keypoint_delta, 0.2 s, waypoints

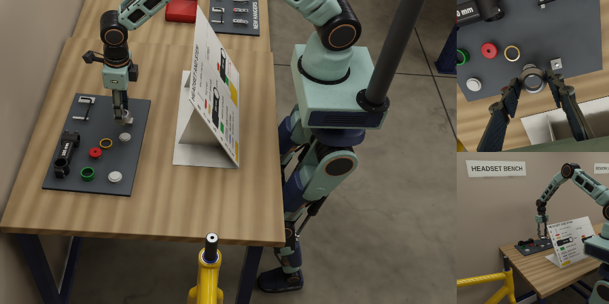R -216 1049 1052, -1 100 0, 5 0 100, 48. Base. Camera 1167, 6 75 66, 100 -8 0

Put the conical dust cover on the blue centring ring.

R525487458503500508502500490
